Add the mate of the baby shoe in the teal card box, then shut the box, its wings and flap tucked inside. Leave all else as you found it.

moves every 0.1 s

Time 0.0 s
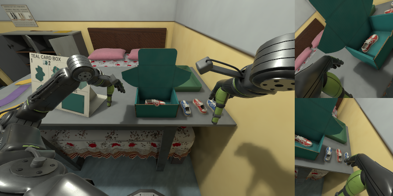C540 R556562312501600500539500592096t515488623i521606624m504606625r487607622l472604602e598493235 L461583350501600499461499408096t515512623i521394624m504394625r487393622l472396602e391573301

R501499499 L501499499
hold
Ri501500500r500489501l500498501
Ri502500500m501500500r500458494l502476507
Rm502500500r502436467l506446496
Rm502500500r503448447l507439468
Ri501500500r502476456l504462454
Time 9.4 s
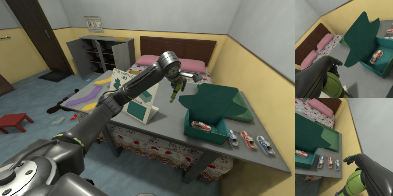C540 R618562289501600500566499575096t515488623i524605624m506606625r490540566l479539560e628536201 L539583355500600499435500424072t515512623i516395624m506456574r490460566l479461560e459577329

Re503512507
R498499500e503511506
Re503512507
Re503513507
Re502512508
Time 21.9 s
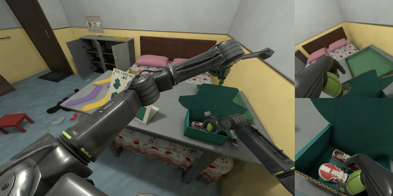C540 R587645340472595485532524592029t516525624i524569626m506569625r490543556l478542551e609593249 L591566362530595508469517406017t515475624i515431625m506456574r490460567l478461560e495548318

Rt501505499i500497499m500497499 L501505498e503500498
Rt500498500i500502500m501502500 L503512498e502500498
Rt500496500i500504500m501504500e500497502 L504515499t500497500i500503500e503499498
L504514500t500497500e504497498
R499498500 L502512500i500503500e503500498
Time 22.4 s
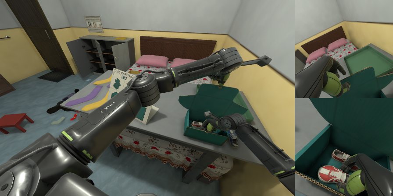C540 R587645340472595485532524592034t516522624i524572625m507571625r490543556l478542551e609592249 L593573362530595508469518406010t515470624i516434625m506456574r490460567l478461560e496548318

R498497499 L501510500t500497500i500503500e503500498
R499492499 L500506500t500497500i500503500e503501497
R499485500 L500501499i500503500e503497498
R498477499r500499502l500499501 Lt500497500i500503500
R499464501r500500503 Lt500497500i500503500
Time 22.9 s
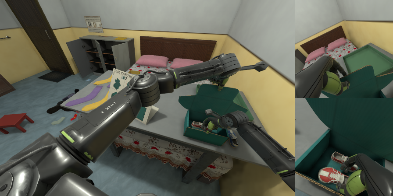C540 R587639340472595485532524592036t516521624i524572625m507572625r490543556l478542551e610590249 L594577362530595508469518406004t515466624i516439625m506456574r490460567l478461560e496548317

R499459499r500500504l501497503 Lt500497500i500504500
R501451499r500499503l501497504 Lt499497500
R507448498503501501500t499500500r501497504l501499505 Lt499497500i500504500
R516450496507502502500r501497504l501500504 Lt500502500i501504500
R533459493512504503500 Li500504500
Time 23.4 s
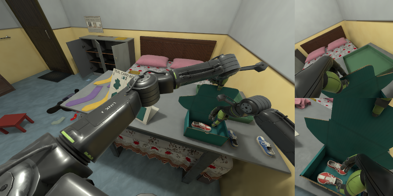C540 R590616339472595489533520592036t515521624i524572625m507572625r490540562l478539557e615582248 L594577362530595508469518406000t515462624i516443625m506456574r490460567l478461560e496548317

R546468490518505504500r500500502l500500502 Li500504500
R554474487521506504500r500500502 Li500504500
R556476487521506504500e517497455 L498499499t500496499i500503499r500500499l501500499
R555477488521506504500r499501501 Lt501487496i502511495m500500498r500500497l501499498
R553478490521506504500 Lt502478492i504519490m500500497l501500497
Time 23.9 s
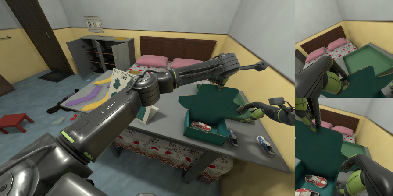C540 R617599335465590525541491591036t515521624i524572625m507572625r491539565l478539559e625579225 L594576362530595508469518406000t515464624i517448625m506456574r490460566l479461559e496548318

R543483501520506504500 Lt503473489i505525487m500500497r500500497
R531492514517505503500 Lt503475489i505524487m500500497r500500497l501500497
R518499523512504502500 Lm500500497r500500497
R508501525508503501500 Lm500500497r500500497l501500498
R501500516 Lm500500497r500500497l500500498
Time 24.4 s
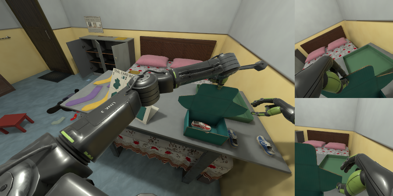C540 R636594344464575555551467580036t515521624i524572625m507572625r490540566l478539559e623583225 L594576362530595508470517406000t516461623i517449625m506456569r490460561l479461555e496548318

R499499505502501500500
Lm500500497r500499497l500500498
hold
Lm500500497r500499498l500499498
hold
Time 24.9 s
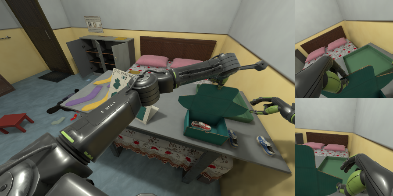C540 R636594345464574557551465578036t515521624i524572625m507572625r490540566l478539559e622584226 L594576362530595508470518406000t516461623i517449625m506456565r490459558l479460552e496548318

Rt500499500i500502500
Rt500492502i498510502m499491494 Lm500499498r499499499l500499499
Rt500480502i496519502m498476477
Rt500473500i493527499m499474462
Rt500475497i494523496m502482459 Lt502477489r500498499l500499500
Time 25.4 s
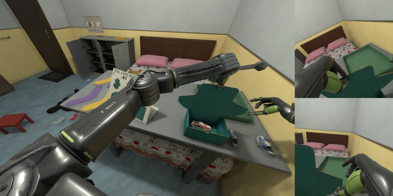C540 R636594345464574556551465579053t515503626i520592627m505549603r490540566l478539559e622584226 L594576362530595508469518406000t516461623i517449625m506455563r490458556l478459551e496548318

Ri495514496m502494475
Ri498505498m500500488
Rm500500495
Rt501499500
Rt501511501i500488501 L497499497503500499500
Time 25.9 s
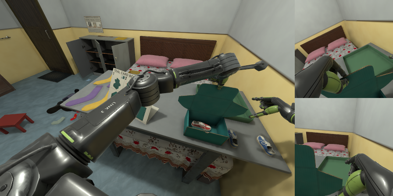C540 R636594345464574556551465579071t515488623i515603624m506544575r490540566l478539559e622584226 L594576362530595508470518406000t516461623i517449625m506455562r490457556l478458551e496548318

R498499500 L496501494508500497500e491500507
R497500500t500514501i500488500 L495503490514500496500e486500509
Ri500490500 L493504485518500495500e483507510
Ri500489500 L492507481521501493500e487511509
Rt500503498i500488500 L492510480524500492500
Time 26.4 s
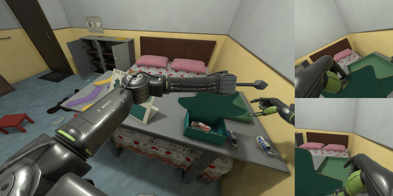C540 R636594345464574557551465578045t515504625i515584626m506543574r490540566l478539559e623584227 L592577357539586534472546416000t516460623i517448625m506455562r490457556l478458551e488550323

Rt500509500i500490500 L492513478525500492500
Rt500511500i500495500 L492516479525500493500t501479491
Rt500511500i500497500 L493520481526500493500
Rt500499500 L493525483526500492500e505538494
Rt500504500i500491499m500500499 L494529486525500492500t501483493e503549491
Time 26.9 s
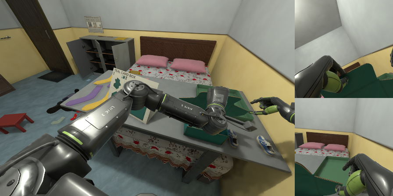C540 R636594346464574556551465578029t515515625i515575626m506543574r490540566l478539559e623584228 L589581348551552569484584449000t516456622i516445626m506455562r490457556l478458551e487561324

Ri500499500m500501500 L495531488524500493500t502481491e504551487
L496530491523499494500e505548483
Rt500503500m500500501 L497526494521499494500e505543481
L498524497519500494500t503478489e505537480
L499523500517500495500e507533478
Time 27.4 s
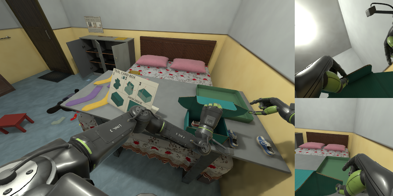C540 R636595346464574556551465579026t515518625i515574626m506544575r490540566l478539559e623585227 L588594343555513583496599487000t515458623i516446625m506455562r490457556l478458551e489585315

L500522502515500496500e510528476
L500520504512500496500e512523476
L500515504508500498500e510516481
Li505526487
L499502501500499500500
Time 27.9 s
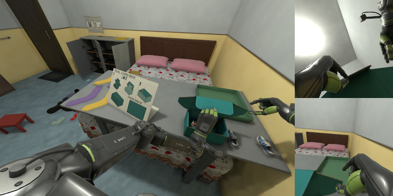C540 R636595346464574556551465579025t515519625i515574626m506543575r490540566l478539559e622585227 L588601344556493583503600507000t515459623i516447625m506455562r490457556l478458551e493595306

hold
Lt504475488
L499500500t502487495i502513495
L499498499498499502500t500500499i500501500
L498495498496499502500t500502500i500498500e491503504
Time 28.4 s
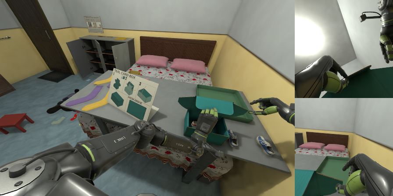C540 R636595346464574556551465579025t515519625i515574626m506544575r490540566l478539559e622585227 L588600344555494583502600505000t515461623i516445626m506455562r490457556l478458551e493595306

L496490496493499502500t500504500i500496500e485506506
L493485492491499503500t500511500i499490499m500500502r500501502l500501501e480506509
L490481488490500504500t500518501i499480498m500503504r500504504l501502505e478507509
L487481484489500504500t500516501i499480498m500501507r500501505l500501503e478510505
L485482481489500503500i499484498m500500506r500501503l501502506e482510502
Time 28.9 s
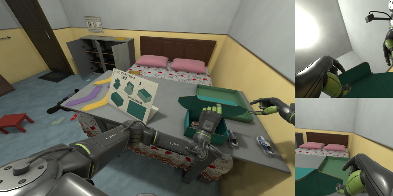C540 R636595345464574556551465579025t515519625i515574626m506544575r490540566l478539559e622584227 L584594338555512583496599488020t515476624i515426624m507457566r490460559l478460554e481599310

L477488484485500502500i500495500m500500506r500499504
L463496491479501500500i500503501m500500505
L454500500476502498500i500506501r500499503l500500502
L452501508475502498500i500505501r500500502e457505508
R498498500 L456501519475501498500e459498510
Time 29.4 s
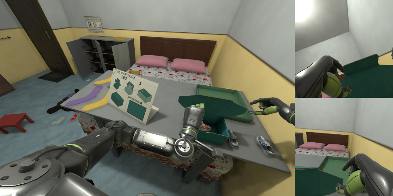C540 R636595346464574556551465579025t515519625i515574626m506544575r490540566l478539559e623584227 L563593337557546568495585447025t515481624i515425625m507457574r490459564l478461559e462604313

L461500532475501498500r500501501e460491512
L465500542474502498500r500501501e459485513
L466499547474502498500e460480513
L472499547476501498500r500500501e469478512
L484500545479501498500m500500501r500500501e484479512
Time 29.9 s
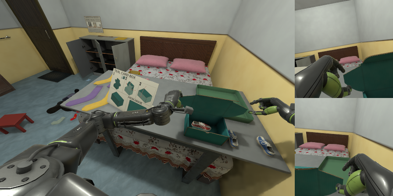C540 R636595345464574556551465579025t515519625i515574626m506544575r490540566l478539559e623584227 L547595360561569538495551414025t515480624i515425625m507457574r490460566l478461559e441596320

L496500541482501498500e498482511
L505500535486501499500e509485509
L508499523491500499500e511489507
L504500509e507495503
L500500501499500500500e503500500
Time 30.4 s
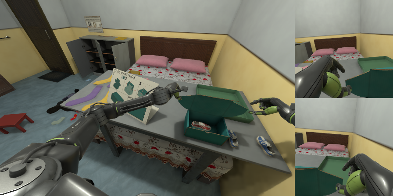C540 R636595345464574556551465579025t515519625i515574626m506543575r490540566l478539559e623584226 L549596372563574524495535406025t515480624i515425625m507457574r490460566l478461559e442589324

hold
hold
R497505508500499500500t500506500i500495500 L505506503500499500500t500496500i500505500
R495511515 L510513507
R492513514500499500500t500506500i500495500 L511515506500499500500t500496500i500505500
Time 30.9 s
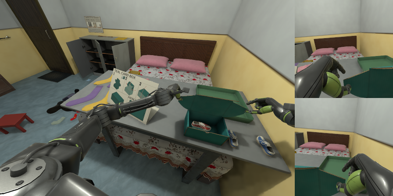C540 R635597349463574556551465579020t515523625i516571626m506543575r490540566l478539559e621586230 L551599374562574524495534406020t515478624i515429625m507457574r490460566l478461559e446591324

R491511508t500505500i500494500 L508512502t500496500i500505500
R491510503t499505500i499494500 L506509498i500505500
R491507500t500505500i500494500 L505507496t500496500i500505500
R494504500t500505500i500494500 L502504498t500496500i500505500
Rt500505500i501494500 Lt500496500i500505500
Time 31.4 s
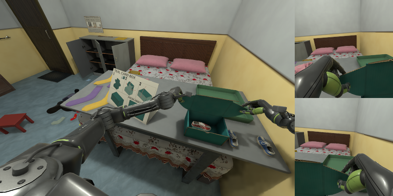C540 R632603351463574556550465579007t515531625i516561626m506543575r490540566l478539559e620588232 L555604374562574525496534406011t515472624i515436626m507457574r490460566l478461559e449593322

Rt500505500i501494500 Lt500496500i500505500
Rt500506500i501494500 Lt500496500i501505500
Rt500506500i501494500 Lt500496500i501505500
Rt500506499i501494499 Lt500496500i501506500
Rt499506499i500495499 Lt500496500i501506500
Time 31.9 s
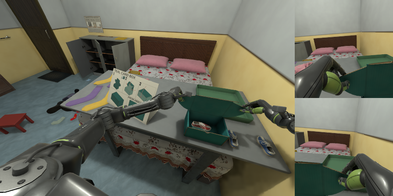C540 R632603351463574556550465579000t515537625i517554626m506543575r490540566l478539559e619588232 L555604374562574525496534406001t515466624i516443626m507457575r490460566l478461559e449593322

Rt500504499i500495499 Lt500496500i501506500
Rt501509497i501491497m500500498r500500499l501500499 Lt500496500
Rt502514495i503485494m500500497r500500497l501500497 Lt500496500i500501499
Rt502516494i503485494m500500497 Lt500499500i500504499
Rm500500497r500500497 Lt500494498i501509497m500500499r500500499
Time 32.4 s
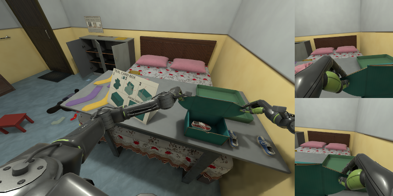C540 R632603351463574556550466579000t516539624i518552626m506543572r490540563l479539557e620588232 L555604374562574525496534406000t515464625i517448626m507457575r490460566l478461559e449593322

Rm500500497r500500497l501501498 Lt501488495i502513495m500500497r500500497l501500497
Rm500500497l501501498 Lt502484494i503515494
Rm500500497r500500497l500501498 Li502513495m500500497r500500497
Li501514495m500500497r500500497l501499498
R498497499m500500497r500501497l500500498 Lm500500497l501499498
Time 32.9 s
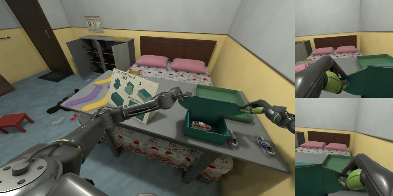C540 R632603351463574556550466579000t516539624i518552626m506544567r490540559l479540554e619588232 L555605374562574524496534406000t515463624i517450625m507457570r490460562l479460556e449593322

L499498499t502486495m500500497r500500497l501499498
Rm500500497r500501498l500501498 Lm500500497r500500497l500500498
hold
Li502511496m500500497r500499497l500500498
Rm500501498r500501499l500501499
R497499497498502500500 L499500497499497500500
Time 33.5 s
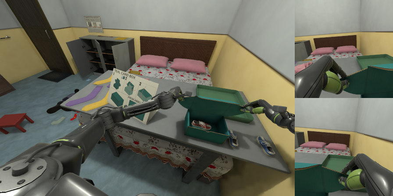C540 R632603351463574556550465579000t516539624i518552626m506544564r490541557l478541552e620588232 L555604374562574524496534406000t515464624i517451625m507457565r490459557l479460552e449593322

R495501494495506501500 L499501494496493501500m500499498r499499499l500499499
R493501492494510503500t502514495m500501500r500501499 L499501491493489501500e514500500
R491500491493513504500 L499500489492487501500
R490499491491514505500 L500499488491486501500t502484495m500499499r500499499l500499499
R489498492491515506500 L501499487489485500500
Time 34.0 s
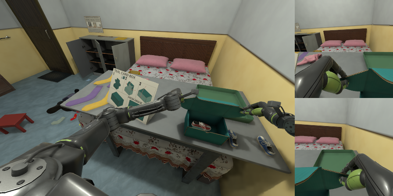C540 R630604347469579553567478571000t514540624i518552626m506545563r490543556l478542551e621588229 L554605370556579526514522404000t514463624i517450625m507455563r490458556l478459551e456594322

R487498492492516508500 L503499486488484498500
R485498492492517509500t506512496e498500508 L505499485488483497500
R483498493492517510500 L506499484489482496500t505487495i502514494r500499500
R481499494493517511500t508510497 L508499484489482495500
R480500495494517511500 L509500486488482494500
